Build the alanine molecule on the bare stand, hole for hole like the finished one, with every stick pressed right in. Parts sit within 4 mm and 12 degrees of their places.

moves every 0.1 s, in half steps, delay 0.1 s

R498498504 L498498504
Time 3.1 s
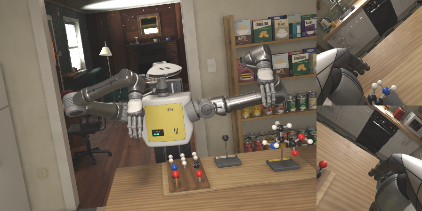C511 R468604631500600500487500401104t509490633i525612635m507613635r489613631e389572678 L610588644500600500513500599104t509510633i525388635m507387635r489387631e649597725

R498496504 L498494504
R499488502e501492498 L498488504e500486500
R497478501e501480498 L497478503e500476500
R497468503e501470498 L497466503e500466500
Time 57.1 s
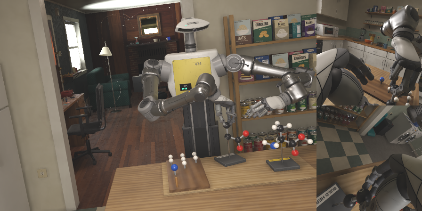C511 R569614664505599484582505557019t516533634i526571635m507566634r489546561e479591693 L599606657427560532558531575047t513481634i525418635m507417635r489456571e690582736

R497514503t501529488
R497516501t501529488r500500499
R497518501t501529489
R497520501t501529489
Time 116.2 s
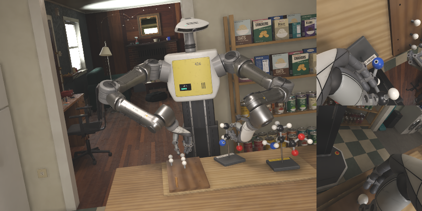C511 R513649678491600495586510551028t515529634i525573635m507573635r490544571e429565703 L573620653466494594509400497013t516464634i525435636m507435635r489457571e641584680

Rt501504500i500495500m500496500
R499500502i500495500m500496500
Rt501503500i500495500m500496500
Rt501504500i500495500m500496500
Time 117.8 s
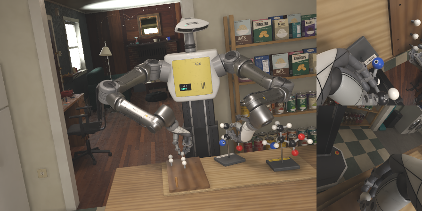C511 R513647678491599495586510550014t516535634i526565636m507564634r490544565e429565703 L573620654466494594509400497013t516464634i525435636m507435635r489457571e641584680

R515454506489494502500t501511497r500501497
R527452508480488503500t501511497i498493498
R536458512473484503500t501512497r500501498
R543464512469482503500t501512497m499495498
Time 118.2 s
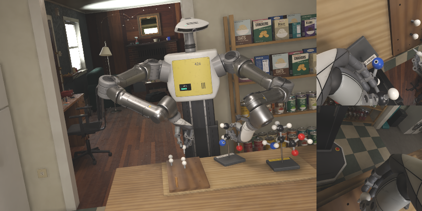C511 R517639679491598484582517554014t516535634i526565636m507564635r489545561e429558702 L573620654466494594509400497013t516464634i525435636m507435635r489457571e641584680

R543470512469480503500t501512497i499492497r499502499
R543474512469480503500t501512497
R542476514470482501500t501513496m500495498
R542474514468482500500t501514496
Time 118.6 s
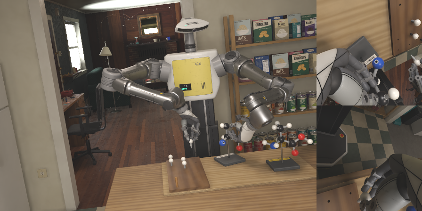C511 R526633679492591460574532559013t516535634i526564635m506564635r489547560e435549697 L573620653466494594509400497013t516464634i525435636m507435635r489457571e641584680

R543474512467482502500t501514496
R543474512469480503500t501514496
R543476512469480503500t501514496i498492497e553464479
R541476511469482503500t501514496e557466481
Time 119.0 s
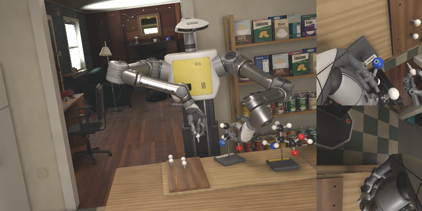C511 R536627681498580439565547560013t516535634i526564635m506564635r489547560e445540693 L573620654466494594509400497013t516464634i525435636m507435635r489457571e641584680

R541476511469482503500t501513496
R540476513469482503500t501513496
R540476513469482503500t501513496
R539476511466482504500t501514496
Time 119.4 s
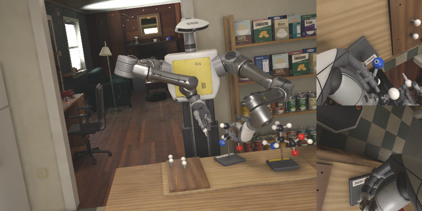C511 R545622682506563423556562555013t516535634i526565635m506564635r489547560e456534689 L573620653466494594509400497013t516464634i525435636m507435635r489457571e641584680

R540476509466480504500t501514496e556488487
R539478511467480502500t501513496e557486490
R539478511469482503500t501513496
R537480510471482502500t501513496
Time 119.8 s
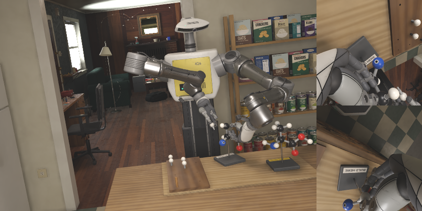C511 R554616682516544411547575546013t516535634i526565635m506564635r489547560e469532686 L573620653466494594509400497013t516464634i525435636m507435635r489457571e641584680

R531480508473484503500t501513496
R525484507476488501500t501513496
R519488507482490502500t501513496
R509492504489494500500t501513496
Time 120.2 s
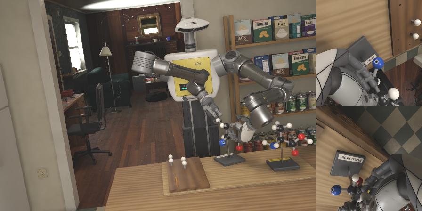C511 R562612683525527407541584536013t516535634i526565635m506564635r489547560e478532685 L573620653466494594509400497013t516464634i525435636m507435635r489457571e641584680

Rt501513496e504494501
Rt501513496
Rt500513496
R499498504t500513496
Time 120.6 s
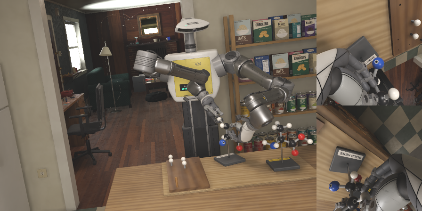C511 R563611683527524407541585534013t516535634i526565635m506564635r489547560e481531685 L573620653466494594509400497013t516464634i525435636m507435635r489457571e641584680

Rt500513496
R499500502t500514496 L498498506
R497502497498496499500t500515495i498491497 L496496511
R496506494497490497500t500515495 L493494519e506490500
R495508492498488495500t500515495 L491494524e512486502
R493508491498488495500t500515495m500495497 L491494524e512486502
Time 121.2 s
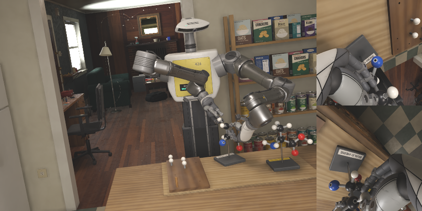C511 R563612682530523407540585534013t516535634i526565635m506564635r489547560e479532685 L572619655466494594509400497013t516464634i525435636m507435635r489457571e642583680

R495506492498490495500t500514496 L492496521e508488501
R498506495497492497500t500514496 L495496513e504488500
R500504496t500514495m500495498 L496496509e500486496
R501500496t500515495 L497496507e500486496
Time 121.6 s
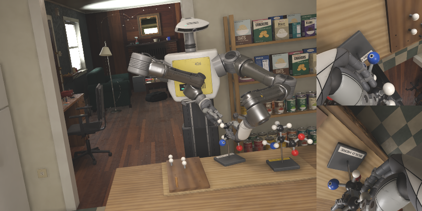C511 R562614680537521410541584536013t516535634i526565635m507564634r489547560e474533685 L571619659466494594509400497013t516464634i525435636m507435635r489457571e645580681

R501500496t500515495 Le499492497
R501500496t500514496 L497498507
R501500498t500514496i498490497 L495496507
R501500498t500514496 L495496509
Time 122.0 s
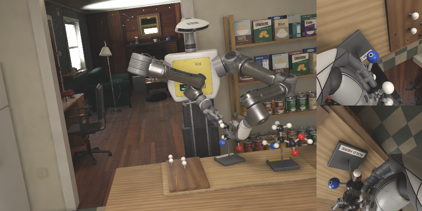C511 R563614679538521410540584536013t516535634i526565635m507564634r489547560e473534685 L571619660466494594509400497013t516464634i525435636m507434636r489457571e646578680

R501500496t500515495 L495494509
R502500494t500515495 L494494510
Rt500515495 Li501499500m500502499
Rt500515496 L495496509t500501500m500503499
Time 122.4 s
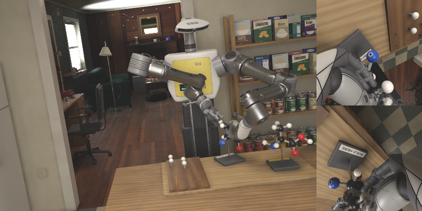C511 R563615678538521410540584536013t516535634i526564635m507564634r489547560e474534685 L571618660466494594508400497014t516464634i525435636m507433636r489457571e646578680

Rt500515496 Lm500504499
Rt500515496
R500498496502500501500t500520493i498489496m500494497 Lm500505499
R500498494504500501500t502530488i497484494m499489495 L494494510
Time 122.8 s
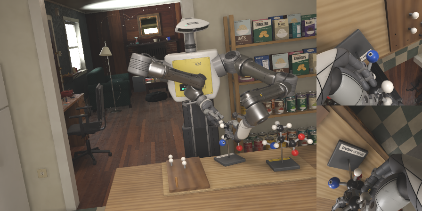C511 R563615678538521410540584536013t516535634i526564635m507564634r489547560e474534685 L571618660466494594508400497015t516464634i526435636m507433635r489457571e646578681

R503496493506498502500t502531487i497483493m499488495 L493494512
R503498493t502531487 L492494514m500506499
R504500491t502530488 L492494516i499500499
R505502487t502530488i497482493 L491492518t500499500
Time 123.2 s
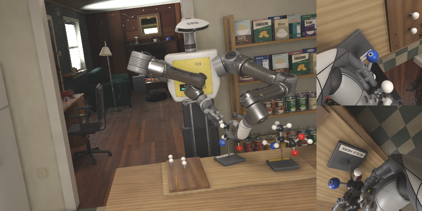C511 R563614678538524411539583539012t516536634i526564635m506563634r489547560e473531685 L571619660466495594508400498015t516465634i526435636m507433635r489457571e647578681

R506502485500500500500t502530488 L488492519i499500500m500507499
R504502484t502530487 L488492519m500509498
R504502484t503531487i496484494m500488494 Li500502501
R506502485t503531487 L488492519t501497500m500511497
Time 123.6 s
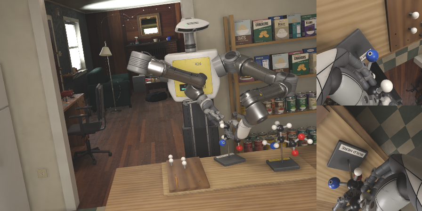C511 R564615677538524411539583539011t516536634i527564635m506563634r489547560e473532685 L571618661465495594508400498018t516466634i526433635m507431637r489457571e647578681

Rt503531487e504494500 Li499504500
R502502490t503531487 L491494512t501495499i499505499m500512496
R500500496t503531487 L494496504t501494499i499506498m500513496
R498500499t503531487 L498498499i499506498m500513495
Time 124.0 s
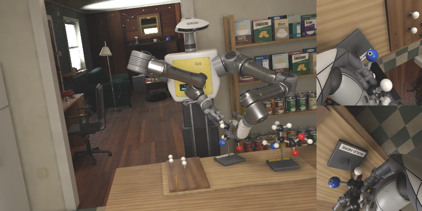C511 R564614676538524411539583539011t516536634i527564635m506563634r489547560e473531685 L571618661465495594508400498020t516467635i526432637m507431637r489457571e647578681

R497500501t503531487 L500500494t501493499i498506498m500513495
R499500504t503531487 L500498494t501492498i498506498m500513494
Rt503530487 Lt502491498i499506498
Rt503530487 Lm499512494
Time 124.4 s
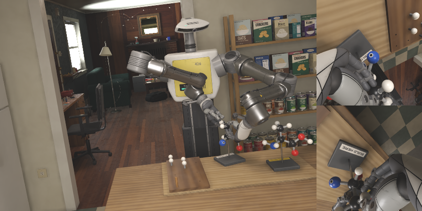C511 R564614676538524411539583539011t516536634i527564636m506563634r489547560e473531685 L571619660466494594509400497016t516466635i525436635m507434637r489457571e645578680

Rt503530487m499487493 Li500502500
R499498502502500501500t503530487 Lt501494498i500500501
R502494501507504503500t503530487 L497496501
R504490501512506507500t503529488i496483493e518466505 L498496499i500499500
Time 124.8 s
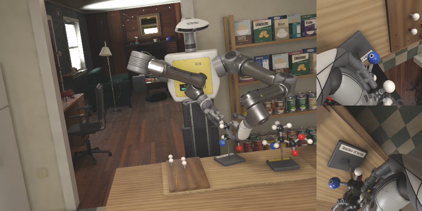C511 R564614677538525411539583540011t516537633i527565636m506563634r489547560e473531685 L571619659466494594509400497009t516463634i525438635m507437635r489457571e645578680

R506490502516506508500t503529488e523458507 Lt500498500i501498500m499507497
R504492501516506508500t503529488 L498496506t499503501i501497500m499500500
R502494501t503529488i496482493 L497496507t499505501m500492503
R501498498t503529488 L495496509t499506501m501490504
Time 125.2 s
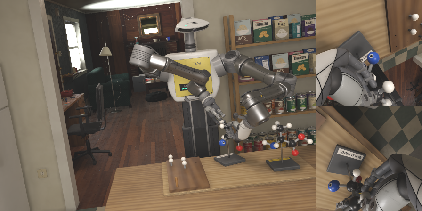C511 R564613677532535412536581546011t516537633i526565636m505563634r489547560e477524686 L571618659466494594509400497002t517459633i526436635m506445631r489457571e645578680

R500500496t503529488 L495496509m501489505
Rt503529488m501488494 L495496509m501488506
R500502496t502529488 Lm501486506
Rt502529488 L494498510t500499500m501485507
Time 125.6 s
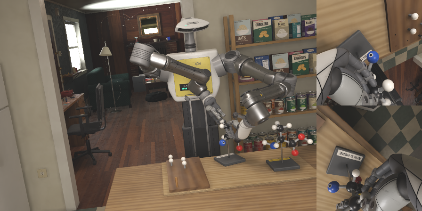C511 R565613677532537413536580547011t516537633i526565636m505563634r489547560e478523687 L571618659466494594509400497010t516464634i526435635m506442631r489457571e645578680

Rt502529488 Lm501485507
Rt502529488 Li499501500m501484508
R498500493500500500500t502529488 Lm502482508
R498500493502498501500t502529488 Lm502481509
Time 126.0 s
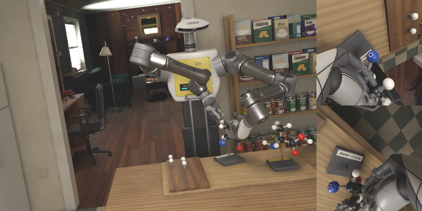C511 R565613677532537413536580547011t516537633i526565636m506563634r489547560e478523687 L571618659466494594509400497010t516464634i526434635m506441631r489457571e645578680

R498498493503496499500t502529488 L493498512m502481508
R500500489t502529488 L491498514i500502500m502481508
R501504487t502528488 L487496517m501481507
R502506484500500500500t502528488 L487494518
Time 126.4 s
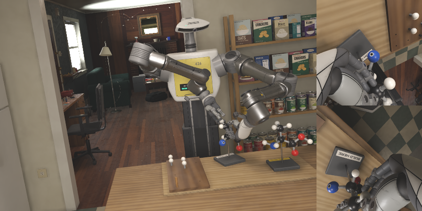C511 R565613677533538414535579549011t516537633i526565636m506563634r489547560e476522687 L571618659466494594508400497012t516464634i526434636m507436634r489457571e646578680

R503506480t503529487i497482493 L485494522m501482507
R504506478t503530488 L484494524i499503499m502482507
R505504481t503529488 L484494524i499504499
Rt503529488i496483493
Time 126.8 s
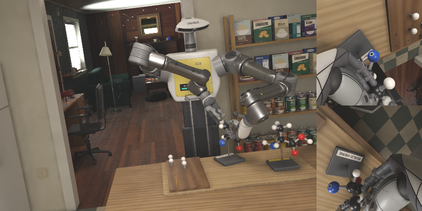C511 R565614676533539414535579550011t516537633i527565636m507563634r489547560e476522687 L571618660466495594508400498013t516464634i526433636m506435634r489457571e646577680

Rt503529488 L484496524m502482508
R502502488t503529488e506498500 L487498518i499505498
R501500492t503529487 L489500511
R501498498t503529488 L492502503i499505498
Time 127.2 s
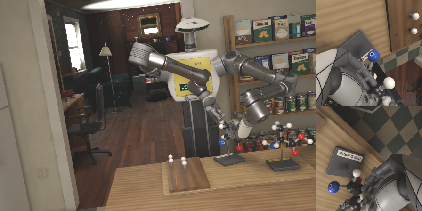C511 R564614676533539414535579550011t516537633i527566636m507563634r489547560e476522687 L571618659466496594508400498013t516464634i526433636m507436635r489457571e646577680

R499498502t503529488 L494504500m502481507
R497498503t503529488 L496502499m500506497
Rt503529487 L497500501i500501500m500509496
Rt502521492i497486495m499490495 Li501498501m499512495
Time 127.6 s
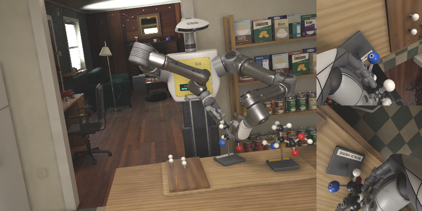C511 R564613676533539414536579549011t517538633i527566636m507564635r489547560e476522687 L571619659466494594509400497018t516464634i525438634m508421641r489457571e645578680

Rt502520493i497487496m499491496 Li501497501m499508496
Rt501514496i498491497m500493497 L500498500t499503500i500495501m499502498
Rt500504499i499497499m501498499 L502500490498498499500t499506500i500492501m500496499
Rt500500499i500500499m501501500 L500504478496498499500t498509500i500490500m500492500
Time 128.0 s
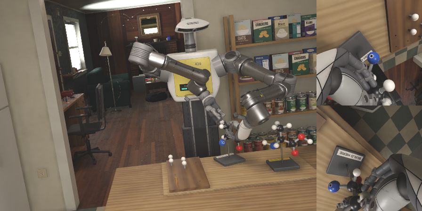C511 R564613676533539414535579549011t516537633i527566636m506564635r489547560e476522687 L571619659466494594509400497014t516464634i526435635m507433635r489457571e645578680

Rt500500499i500501500 L490504470491498495500t498510500i500490500m500491500
Rm500501500 L477504465484498492500t499507500
Rt500500499i500501500m500502500 L462504464476498489500i500497500
R498498506t500498500i500503500m500504500 L449504470472496485500
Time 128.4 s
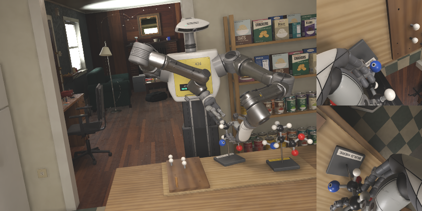C511 R565613676533539414535579549015t516535633i527568636m507565635r489547560e476522687 L569620652464501593506400503035t514475634i525424635m507424635r489457571e641577677

R494494515t499493500i499508499m500509500r500498504 L443506480468494483500
R490490526t498489501i499510499m500512500r500499505 L440506490466494483500
R489490539t498490501i499508500r500499506e497494501 L437508502466494483500
R491490552m500505501r501499506e506498500 L436510510466496483500
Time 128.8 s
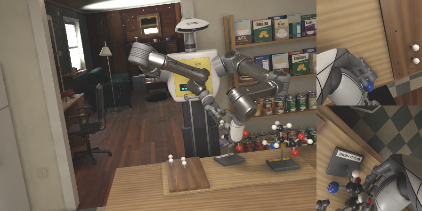C511 R564612678533539414535579549029t515529633i526575635m507573635r489545563e476522687 L558623646463525590494403524037t514476634i525423635m507423635r489457571e636574674

R498492572r501499505e521508495 L438512517468496483500
R507496584r500498504e539516493 L438512521468494483500
R511498588e552520492 L439514524468494483500
R513500584e558522494 L441516527468494483500
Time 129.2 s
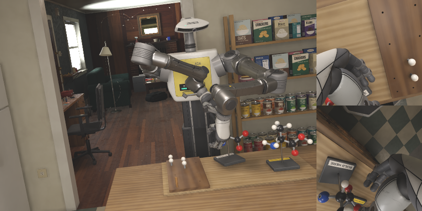C511 R563611691533539414536579549039t514523634i526579636m507579636r489544570e481523686 L545627648465550579481413546037t514476634i526423635m507423635r489457571e632572672

R508498567r500500501 L443512525468494483500
R504500546 L447512527468494483500
R502498522 L450510526468496483500
L451512526468496483500e449492487
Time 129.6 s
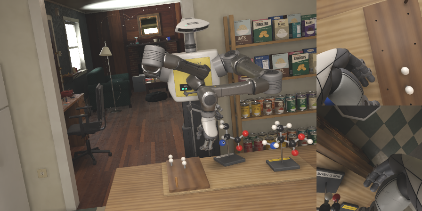C511 R566611705533538414535579549040t514523634i526579636m507579636r489543571e492527685 L534631653470571564469429564037t514476634i526423635m507423635r489457571e625571670

L456512526468496483500
L458510527468496483500
L460510526468494483500
L462510526468494483500
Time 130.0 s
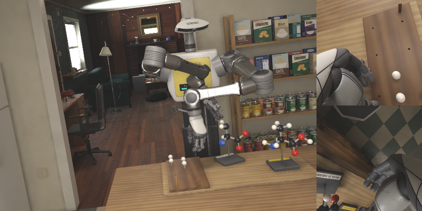C511 R566611706533539414535579549040t514523634i526579636m507579636r489543571e493527685 L525634657478587544460451577037t514476634i526423635m507423635r489457571e614569667

L462512526468496483500
L462516526468496483500
L465522525472496485500
L471524521475496486500
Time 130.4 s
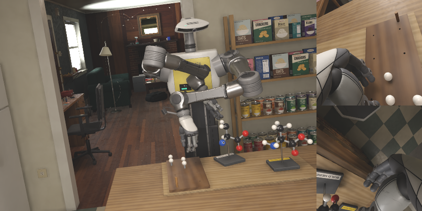C511 R566611706533539414535579549040t514523634i526579636m507579636r489543571e493527685 L518637661488597522452475584037t514476634i526423635m507423635r489457571e599571667

L481528516484498492500
L490526509491500496500
L498516506496500499500
hold
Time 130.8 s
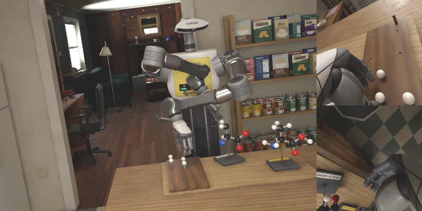C511 R566611706533539414536579549040t514523634i526579636m507579636r489543571e492527685 L513643663495599509450489586037t514476634i526423635m507423635r489457571e589574669

L501500503
hold
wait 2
L500498500
hold
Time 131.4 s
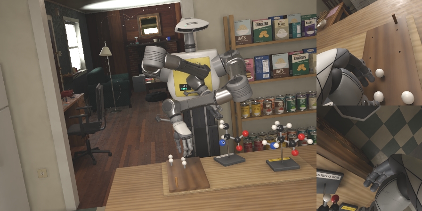C511 R566611706533539414536579549040t514523634i526579636m507579636r489543571e492527685 L513644663495599509450490586037t514476634i526423635m507423635r489457571e589575669

hold
Ri500499500m500499500 L499500502t500499500m500501500
Rt500503501i500495500m500496500 L500512504t501495500i500503500m500504500e497502501
Rt501507501i500492500m500492500 L499526508t501494500i500505500m500505500e497508503
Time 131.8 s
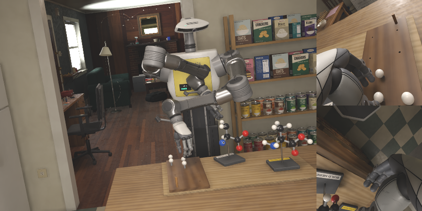C511 R566611706533539414536579549039t514523634i526578636m507578636r489543571e492527685 L513644663495599509450490586036t514475634i526423635m507423635r489457571e589575669

Rt502510500i500489500m500490500 L499528508m500505500
Rt501506500i500494500m500494500 L498524506t501496500i500505500m500505500
Rt501505500i500494500m500494500 L499514504t501496500i500505500m500505500
Rt501504500 Li500505500m500505500
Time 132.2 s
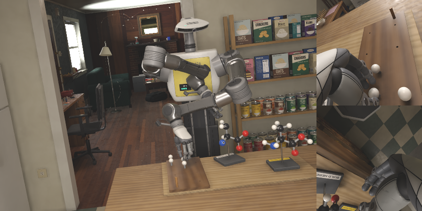C511 R566611706533539414536579549021t515532634i526568636m507569636r489543571e492527685 L513650664495599509450490586024t515469634i526429635m507430636r489457571e588577670

Rt500504499i499496499m500497499r500500499 Lt501496500i500505500m500505500
Rt500501500i500499500m500499500r501500500 Lt501496500i500505500m500505500
Rt500501500 Lt500499500i500505500m500503500
Lt500501500i500505500m500500499
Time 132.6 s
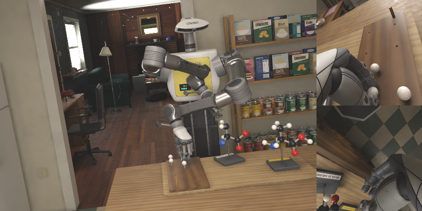C511 R566611706533539414536579549014t516535634i526565636m507565635r489543571e492527685 L513650664495599509450490586016t516466635i526435636m507434636r489457571e588577670

Lt501494498i500502499m500503498
Rr499500500 Lt501487497i499502499m500505498r500500497
Lt501487496
Lt501489497i499504498r500500497
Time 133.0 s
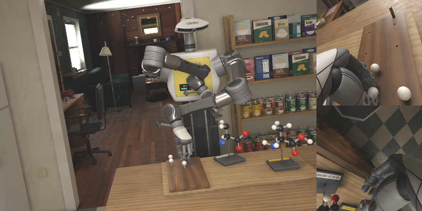C511 R566611706533539414536579549014t516536634i526565636m507565636r489543571e492527685 L513650664495599509450490586014t516465634i526435636m507435635r489457570e588577670

Lt501490497i499505498m499506498r500500497
L501498503t501491498r500500497
L501490503t501491497r500500497
L499482502t501490497r500499497
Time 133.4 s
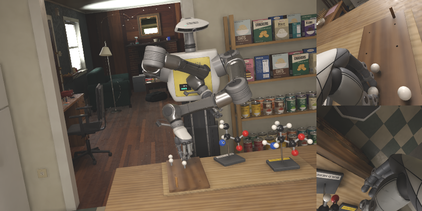C511 R566611706533539414536579549014t516536634i526565636m507565636r489543571e492527685 L513650664495599509449490586013t516465634i526435635m506435635r489457566e588577670

L499474504t501490497r500499497
L501470503502500501500t501489497m500506497r500499497
L515462493506494502500t501489497i499505498r500499497
L530454484509488505500t500489497
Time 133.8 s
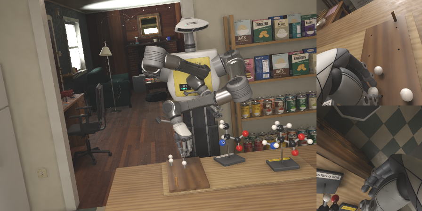C511 R566611706533538414536579549014t516536634i526565636m507565636r489543571e492527685 L513645664494599510449489585013t516465634i526436635m506436635r489455562e589575669

L549456474515482510500t500489497r500499499e566476489
R500498500 L562464466520478514500t500488497i499505499r500498499
R496496488499496502500 L570468463522474515500t501487496i499506498m500507497
R492494471499490504500e457472505 L570472463522474515500t501487496
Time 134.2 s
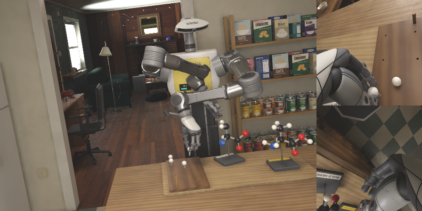C511 R566611706534539414535579549014t516536634i526565636m507565636r489543571e492527685 L524636658484597520439475575013t516465634i525436635m506436635r489454560e602571667

R485492449499482504500e434456511 L567476464523474513500t500487496i499506498
R479490432498476506500e421446517 L567476466523474513500t500487496
R474492424498470506500e420440525 L566476472521474512500t500487496
R474494424496466505500e435438529 L567476476520474514500t500487496
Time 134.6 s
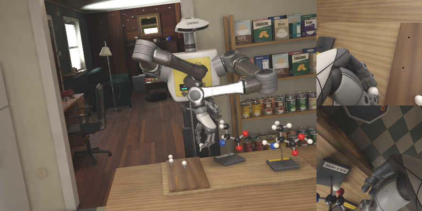C511 R563609694544539419525581553014t516536634i526565636m507565636r489543571e481519687 L538631650469590530430457557013t516465634i526436635m507436635r489453560e620569669

R474498432495464502500e453444529 L567476483522474515500t500487496
R478504446494464500500e474452524 L565476486522474515500t500487496
R479512464491462496500e484472515 L566478491522472515500t500487496
R483516478489462496500e488488508 L563478496522474515500t500487496m500508497
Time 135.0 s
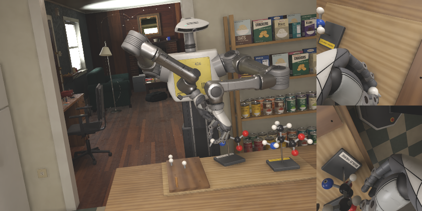C511 R559610680564536432510584554014t516536634i526565636m507565636r489543571e470508693 L552626647453580536427441534013t516465634i526436635m507436635r489453560e636568673

R483520487487464495500e487506501 L561480502523474513500t500487496
R487518489485466494500e480516497 L561480508523474513500t500487496
R490516486484468492500e475528493 L560478512522474515500t500487496
R493516485480470490500e467538492 L559480514522474515500t500487496
